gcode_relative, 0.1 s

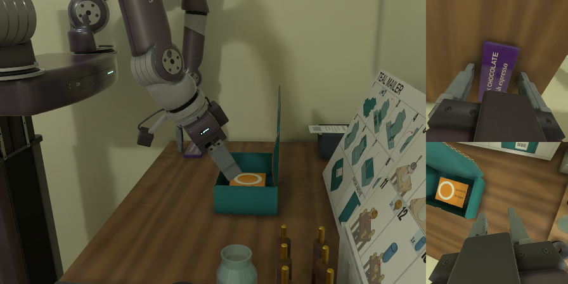R 477 -211 959, 42 31 -85, 46 -88 -10, 41. L 312 288 814, 1 0 -100, -100 1 -1, 82. Base. Camera 565 -874 1225, -16 94 -31, 99 15 -4

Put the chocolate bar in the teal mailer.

T2 G91 G1 X0.0 Y0.0 Z0.0 A0.0 B0.0 C0.0 S61.9
